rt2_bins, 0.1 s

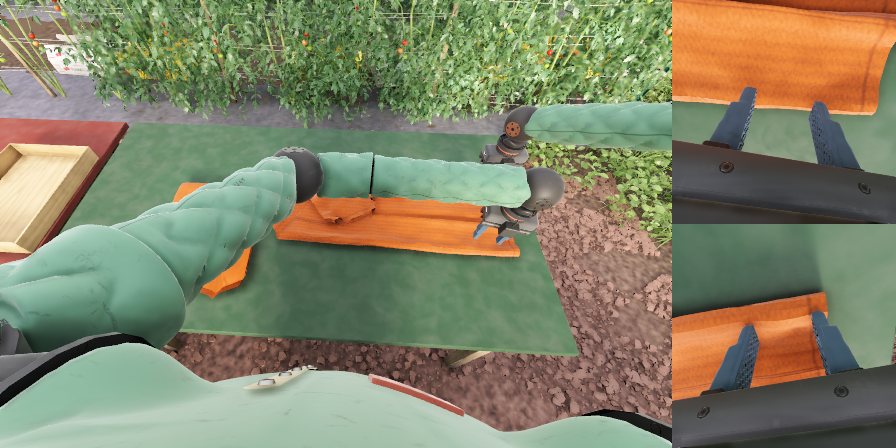R 827 -379 39, 0 0 -100, 9 -100 -1, 50. L 596 -336 64, 5 6 -100, -11 -99 -6, 50. Base. Head 8 56. Camera 137 3 741, 55 8 -83, 14 -99 -1

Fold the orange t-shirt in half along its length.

0 128 128 128 128 128 128 140 129 120 125 126 129 135 139 128 128 128 128 128
